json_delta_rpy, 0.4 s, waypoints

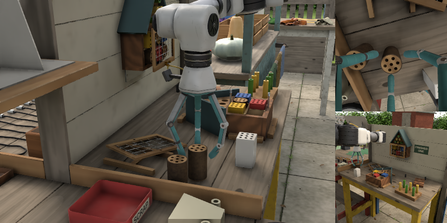R 595 16 923, 0 0 -100, -94 -33 0, 62, tips 0 -37 199, 32 19 199, -32 18 200. Base. Camera 738 821 1310, -9 -94 -34, -99 10 -2

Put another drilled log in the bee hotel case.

{"arm": {"position": {"x": 0.0, "y": 0.0, "z": -0.4}, "grip": 0.28, "thumb": {"thumb_x": 0.0, "thumb_y": 6.8, "thumb_z": 0.0}, "index": {"index_x": -5.1, "index_y": -3.7, "index_z": 0.0}, "middle": {"middle_x": 6.5, "middle_y": -3.5, "middle_z": 0.0}}, "base": {"forward": 0.0, "left": 0.1, "turn_left": 0.0}}
